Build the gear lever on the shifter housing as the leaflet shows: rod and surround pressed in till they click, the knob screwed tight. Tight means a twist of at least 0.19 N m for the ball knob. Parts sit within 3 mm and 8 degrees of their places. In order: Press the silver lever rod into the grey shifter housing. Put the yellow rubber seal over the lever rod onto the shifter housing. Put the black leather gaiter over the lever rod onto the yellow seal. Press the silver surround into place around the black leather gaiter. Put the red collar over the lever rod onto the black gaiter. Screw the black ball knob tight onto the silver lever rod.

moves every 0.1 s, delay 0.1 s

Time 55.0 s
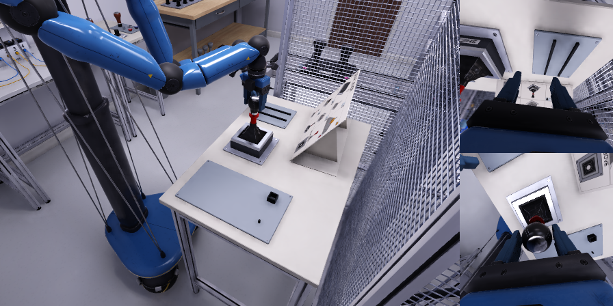C543 R523649470501600500585499448062e451602437 L534670523542586470558500581060e435633516

R500499500500446500500
R500499500500446500500
R500499500500446500500
R500499500500446500500
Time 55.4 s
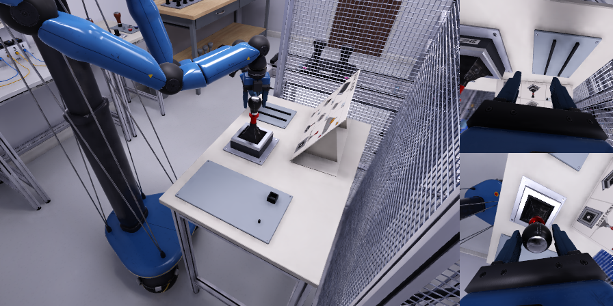C543 R523649470501600501596499526062e451602437 L534670523542586470558500581060e435633516

R500499500500446500500
R500499500500447500500
R500499500500447500500
R500499500499446500500
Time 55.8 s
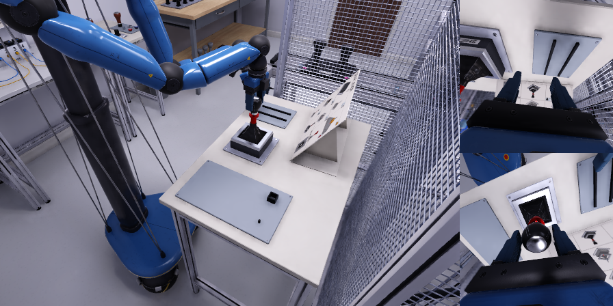C543 R523648470500600501547499588062e451601437 L534670523542586470558500581060e435633516

R499500500499446500500
R499500500500446500500
R500500500500446500500
R500499500500446500500
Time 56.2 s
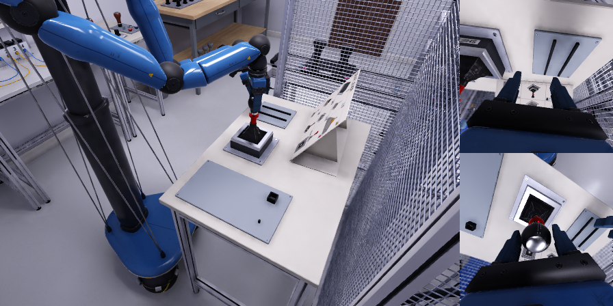C543 R523648470500600500477500597062e451601437 L534670523542586470558500581060e435633516

R500499500500446500500
R500500500500447500500
R500500500500447500500
R499499500500446500500
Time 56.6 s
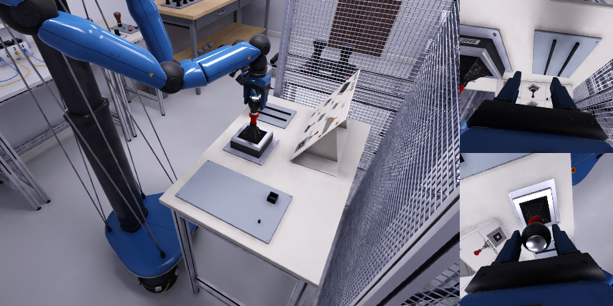C543 R523648470500600500413500549062e451601437 L534670523542586470558500581060e435633516

R499499500500446500500
R500500500500446500500
R500500500500446500500
R500500500500447500500
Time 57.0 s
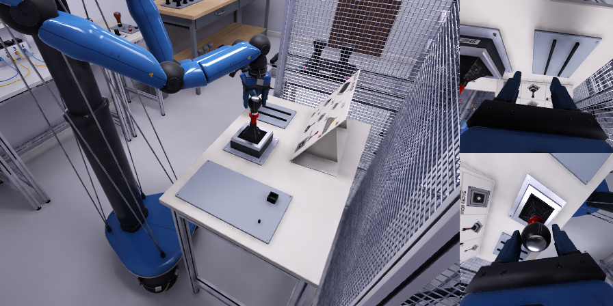C543 R523648470500600500408500460062e451601437 L534670523542586470558500581060e435633516

R500500500500459500500
R500499500500480500500
hold
hold
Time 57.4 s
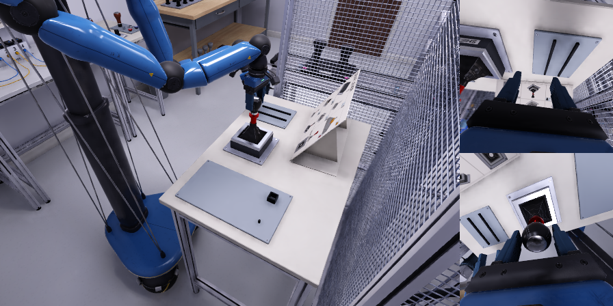C543 R523648470500600500437499422062e452601437 L534670523542586470558500581060e435633516

hold
R499500500500500500480
hold
R500500500
hold
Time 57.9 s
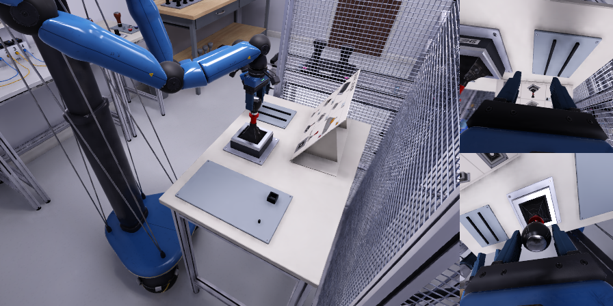C543 R523648470500600500437499422054e451601437 L534670523542586470558500581060e435633516

hold
hold
R500500500500512500500
R500500500500534500500
R500500500500549500500
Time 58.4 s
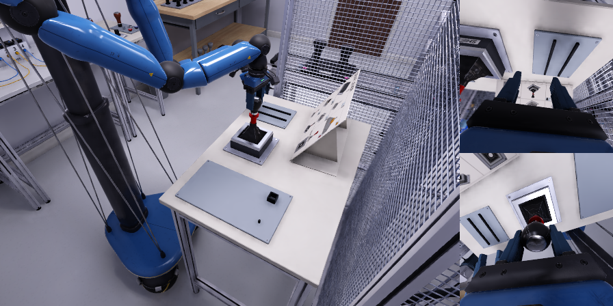C543 R523648470499600500427499432053e452601437 L534670523542586470558500581060e435633516

R500500500500554500500
R500500499500554500500
R500500499500554500500
R500500500499554500500
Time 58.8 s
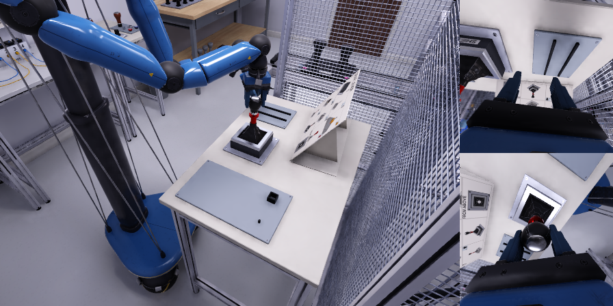C543 R523648471499600500400499506053e451601437 L534670523542586470558500581060e435633516

R499500500499554500500
R499500500500554500500
R499500500500554500500
R499500500500554500500
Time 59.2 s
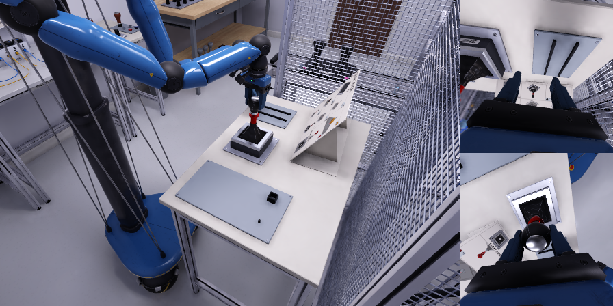C543 R523648470499600500437499577053e451601437 L534670523542586470558500581060e435633516

R499500500500554500500
R499500500500553500500
R499500500500554500500
R499500500500554500500
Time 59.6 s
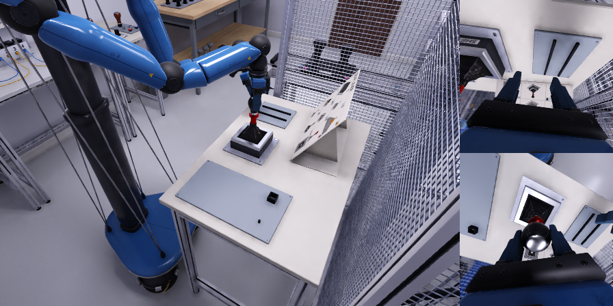C543 R523648470500600501513499599053e451601437 L534670523542586470558500581060e435633516

R499500500500554500500
R499500500500554500500
R499500501500554500500
R499500501500554500500
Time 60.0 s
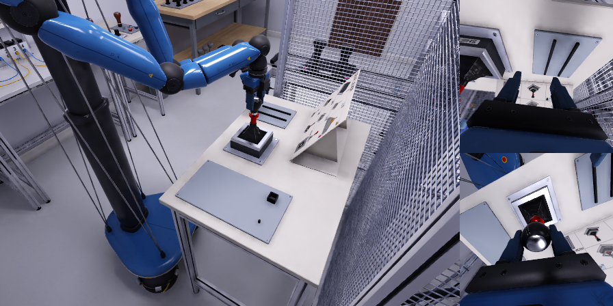C543 R523648470501600501582499558053e451601437 L534670523542586470558500581060e435633516

R499500501500554500500
R499500501500554500500
R500500501500554500500
R500500501500554500500
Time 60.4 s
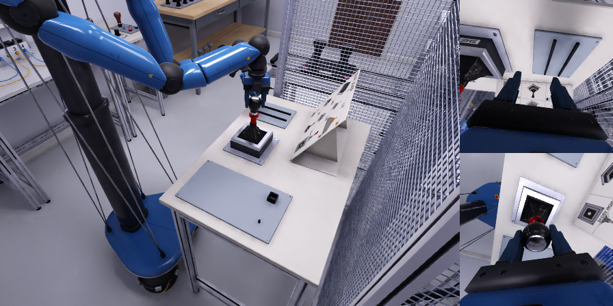C543 R523648470501600500599499490053e451601437 L534670523542586470558500581060e435633516

R500500501500554500500
R500500501500542500500
R500500501500520500500
hold
